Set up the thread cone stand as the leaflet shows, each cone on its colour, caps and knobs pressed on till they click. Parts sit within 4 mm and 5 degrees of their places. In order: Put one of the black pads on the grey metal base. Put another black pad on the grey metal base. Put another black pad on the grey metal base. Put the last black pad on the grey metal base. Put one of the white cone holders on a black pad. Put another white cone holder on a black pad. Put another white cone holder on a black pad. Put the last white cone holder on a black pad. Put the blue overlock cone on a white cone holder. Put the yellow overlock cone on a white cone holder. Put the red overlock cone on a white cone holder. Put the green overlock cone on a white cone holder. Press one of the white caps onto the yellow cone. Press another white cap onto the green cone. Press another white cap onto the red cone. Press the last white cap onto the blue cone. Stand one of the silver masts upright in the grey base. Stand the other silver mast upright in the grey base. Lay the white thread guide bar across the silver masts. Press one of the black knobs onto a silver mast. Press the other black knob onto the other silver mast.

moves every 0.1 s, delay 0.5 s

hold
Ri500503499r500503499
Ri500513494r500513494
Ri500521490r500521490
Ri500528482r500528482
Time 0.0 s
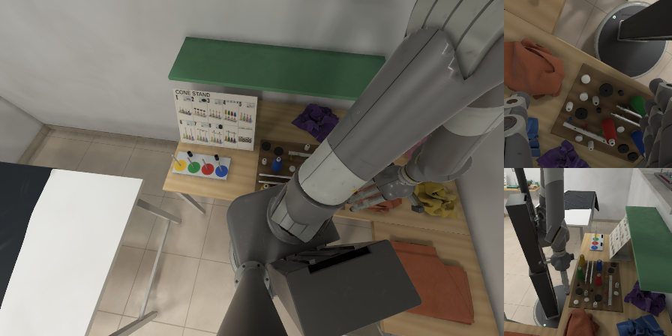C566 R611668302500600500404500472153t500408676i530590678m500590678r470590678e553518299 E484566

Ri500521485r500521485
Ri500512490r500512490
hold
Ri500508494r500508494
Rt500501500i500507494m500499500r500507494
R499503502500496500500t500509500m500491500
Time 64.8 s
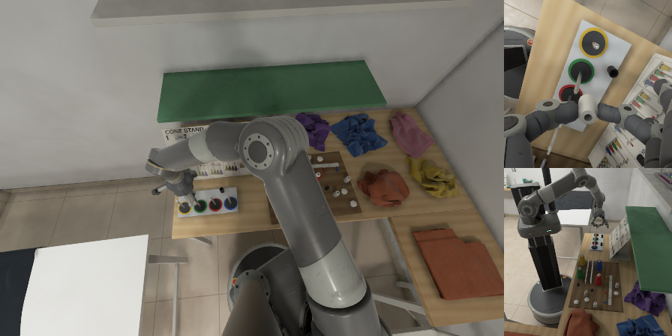C564 R429695317502600500453501588019t500478657i530595676m500520660r470594676e509569297 E559564

hold
R500500500500500501500
hold
hold
R501504500501500500500
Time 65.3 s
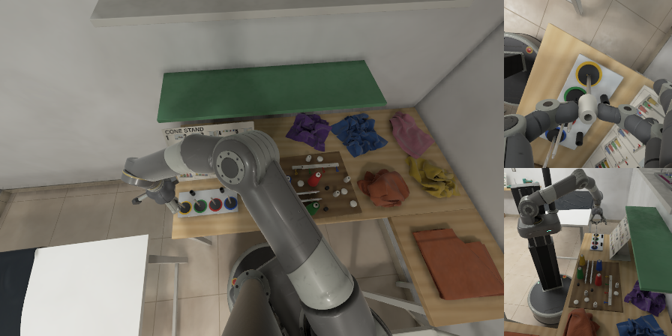C564 R416697311501600500449501586019t500478657i530595676m500520660r470594676e497575293 E559564

R500508500502500501500
R500510499502500501500
R500509500
R501509500
R500510500
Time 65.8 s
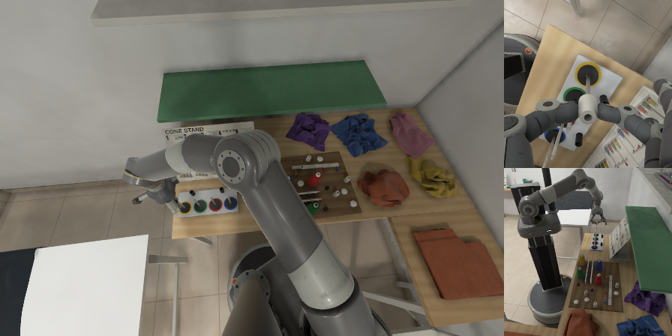C564 R415697311500600500449500586019t500478657i530595676m500520660r470594676e497575293 E559564

R500516499
R500524499
R500533500
R500540500
R501539500e493529504
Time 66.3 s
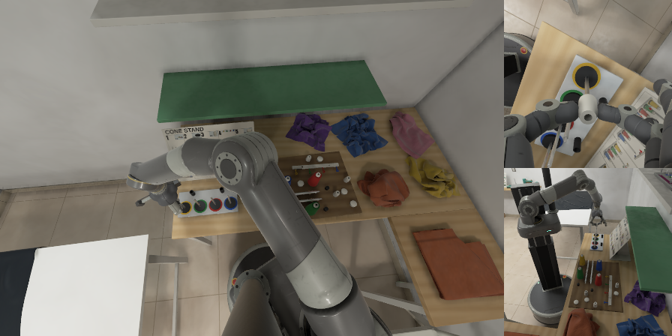C564 R416702311499600502449498586019t500478657i530595676m500520660r470594676e496577293 E559564

R500532500e495525503
R500522500
R500514499t500504499m500492496
R501507500
R501502500
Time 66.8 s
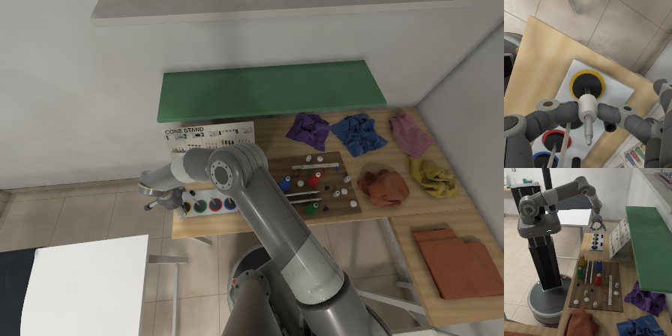C564 R415719311499600502449498586019t500478657i530595676m500520660r470594676e492587294 E559564

hold
hold
Rt500502499m500496498
Rt500499500m500499500
Rt500498500m500501500
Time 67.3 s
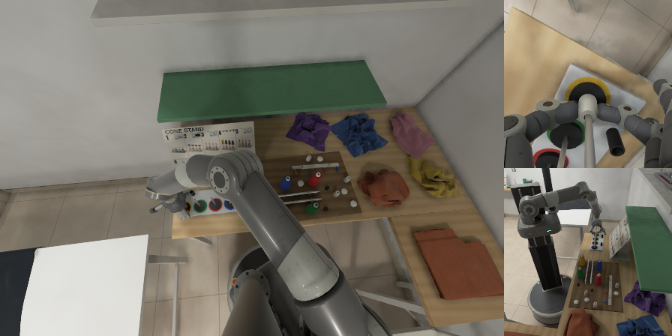C564 R416729311499600502449498586019t500478658i530595676m500520659r470594676e490596295 E559564

Rt500497500m500503500
Rt500496500m500504500
Rt500494501i500509496m500506500r500509496
Rt500495500i500517491r500519490
Ri500523486r500520489
Ri500519487r500518488
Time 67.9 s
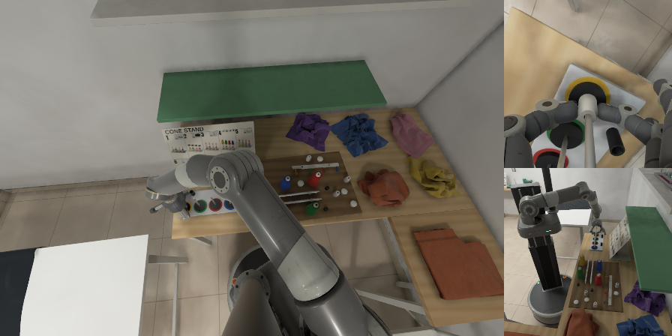C564 R416729311499600502449498586021t500476658i530595676m500521660r470594676e490595295 E559564

Rr500513490
R501494500t500499500i500508493m500501500r500510492
R504482500
R512468501499500501500i500504496m500501500r500503497
R524456502497501502500
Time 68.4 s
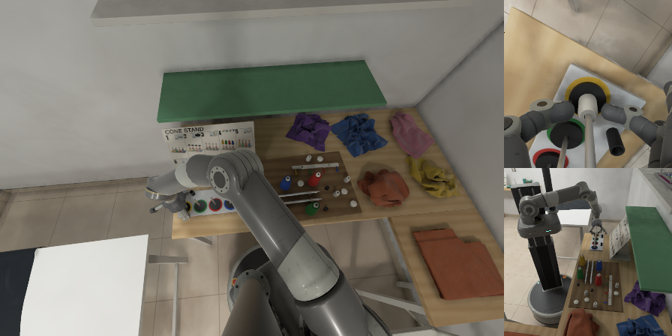C564 R416729311499600502449498586033t500471658i530609669m500527660r470610669e490595295 E559564

R537453503496502503500
R546455505495501504500r500501499e556461513
R553465508494501504500
R559477513495500504500
R563488515495500504500
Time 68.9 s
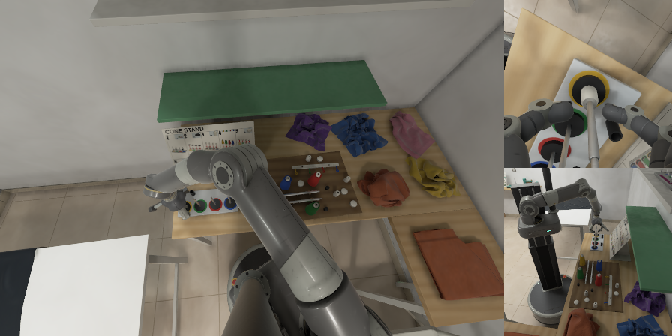C564 R418721311498600502449498586035t500470657i530623658m500528660r470624658e494588296 E559564

R565494514496500503500
R566498513496501503500e561494502
R565500512496501503500e562499500
R565502512497501503500
R565503512498501503500
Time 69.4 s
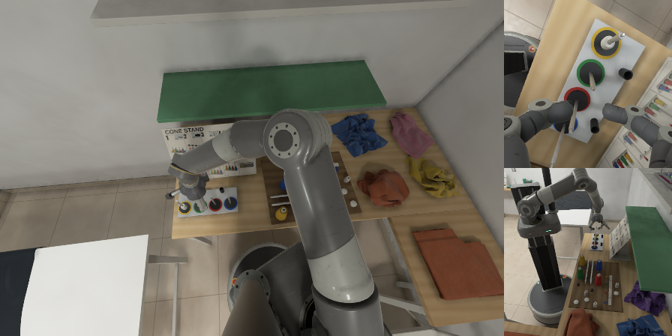C564 R443700315490599495450500587035t500470657i530625657m500528660r470625657e523568301 E559564

R565503510498502503500
R565503510498502503500
R565503509498502503500e555506482
R565503508499503503500e553508479
R565503506499503503500
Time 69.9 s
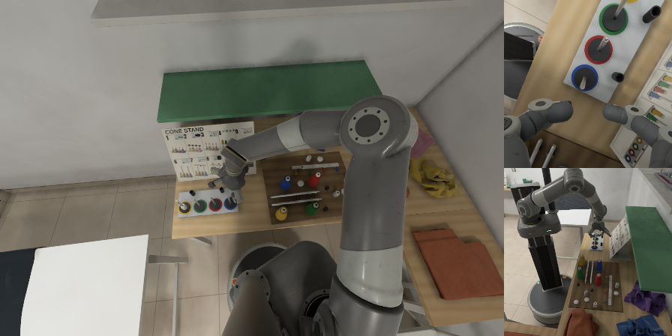C564 R479699323483598489451501587035t500470658i530625657m500528660r470625657e557564301 E559564

R565503505499503503500
R565503505500504503500
R565503505500504502500
R565503503499504502500e536511471
R565503502500504503500
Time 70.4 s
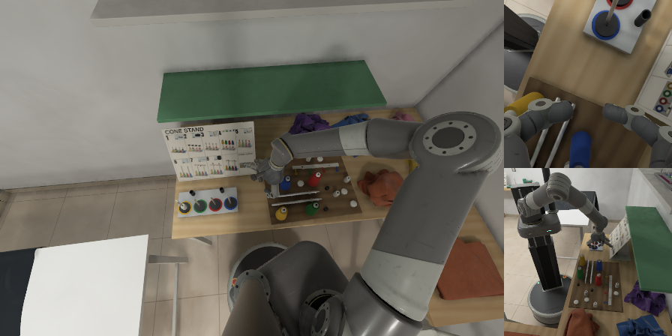C564 R515701328476596487454500589035t500470658i530625657m500528660r470625657e588566292 E559564

R565505502501504503500
R565506501500505502500
R564511500500505502500
R562519499501504502500
R557527497501504502500e521531483
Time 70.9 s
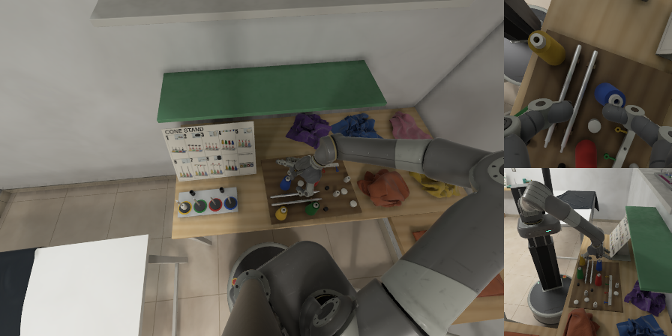C564 R552702331470595489460498592035t500470658i530625657m500528660r470625657e611570276 E559564

R551533497500504502500
R540533497
R527525497500501500500
R515514497
hold
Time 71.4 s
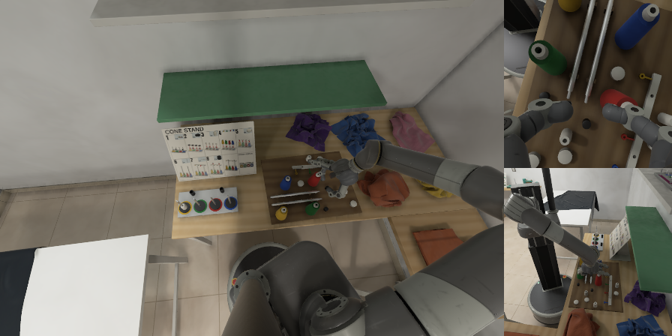C564 R587707331464593493468495595035t500470658i530625657m500528660r470625657e626579262 E559564

R501501500
hold
hold
R499512500
R498525500
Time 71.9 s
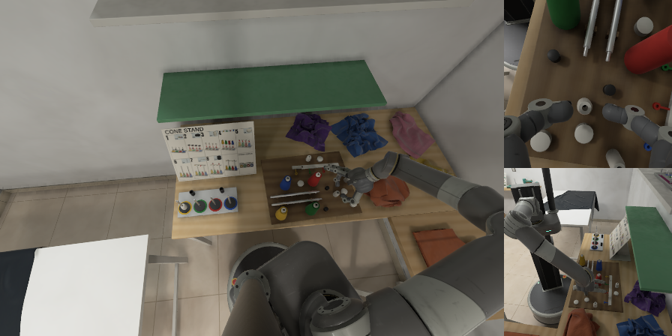C564 R607722330460592494472494596035t500470658i530625657m500528660r470625657e632594259 E559564

R498526501
R500519501
R501509499
R500503499
hold
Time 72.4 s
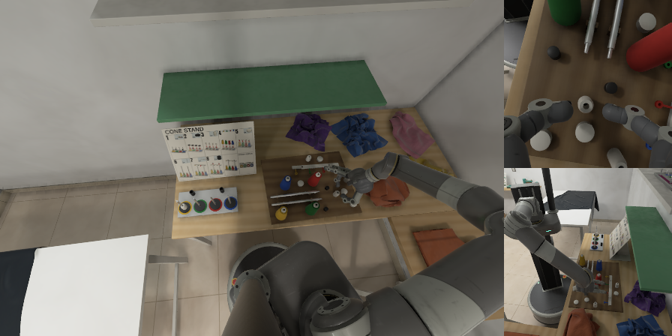C564 R607724330461592494472494596035t500470658i530625657m500528660r470625657e632595260 E559564

Rt500504500m500496500
R500499500t500512500m500488500
Rt500502500i500499501m500497499r500499501
Rt500501500i500500501m500498500r500501500
Rt500497500m500499500
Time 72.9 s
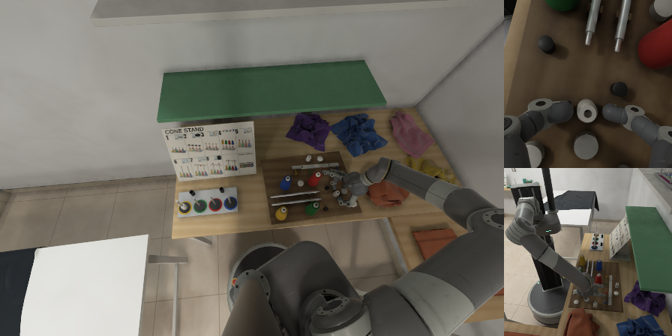C564 R607733330461592494472495596035t500470658i530625657m500528660r470625657e631602262 E559564

Rt500500499i500498502m500495499r500498502
Rt500503498i500494505m500492497r500494505
Rt500505500i500501499m500496500r500501499
Rt500501500m500500501r500503497
Rt500502500i500505496m500498500r500504496
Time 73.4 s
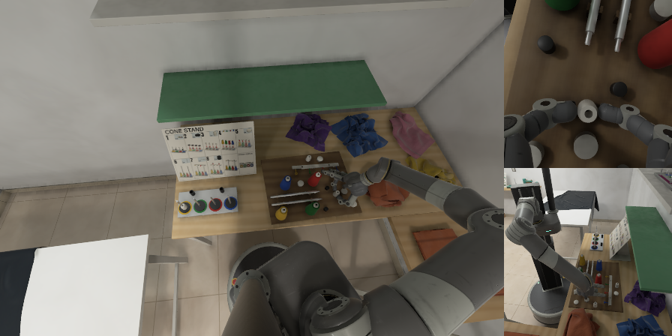C564 R607733330461592494472494596025t500474658i530625657m500523660r470625656e631602262 E559564

Rt500503499i500499501m500494497r500498501
Rt500504498i500493505m500493496r500494505
Rt500505498i500491507m500492496r500493505
Ri500492506r500495504
Rt500505498i500492505r500495503
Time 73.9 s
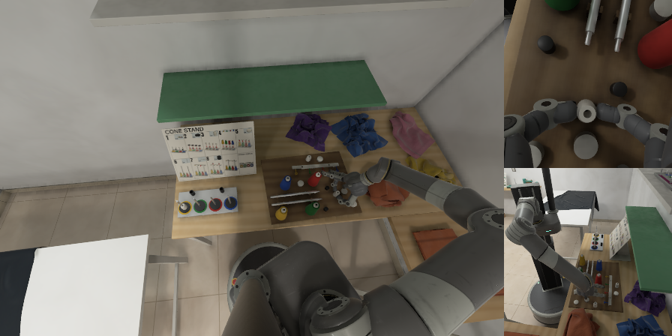C564 R607733330461592494472494596021t500475658i530621660m500519660r470621660e631602262 E559564

Ri500492505r500497502
Ri500492505r500497502
R500499499i500492505
R499489500i500492505
R496476504499501498500
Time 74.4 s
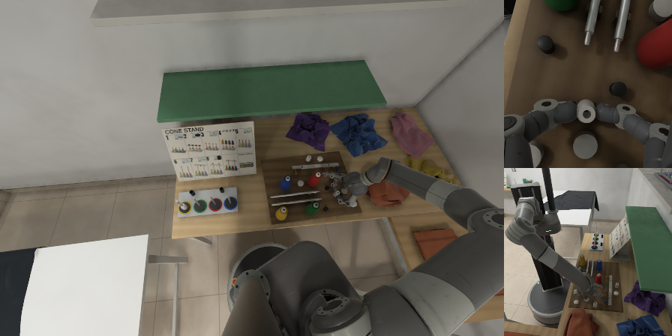C564 R607733330461592494472494596019t500476657i530613666m500518659r470611668e631602262 E559564

R488461513499501493500e489462508
R477452519499500488500e478448517
R461452517500498484500e465437524
R449458509502497481500e454434527
R442467499504497482500
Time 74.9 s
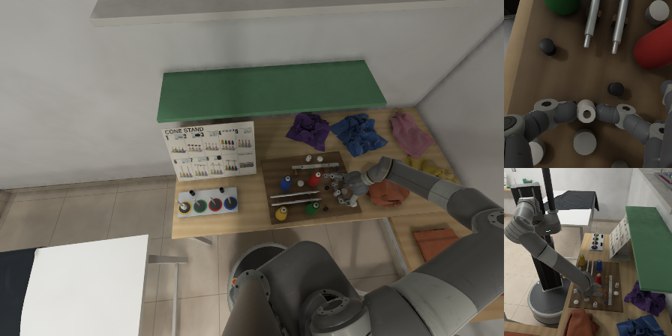C564 R606729330462592495472494596019t500476657i530601674m500518659r470606671e631600261 E559564

R438475491505498485500
R437484486506500489500
R438490484506502492500e443466516
R440495483506504495500e449476514
R441499483506506499500
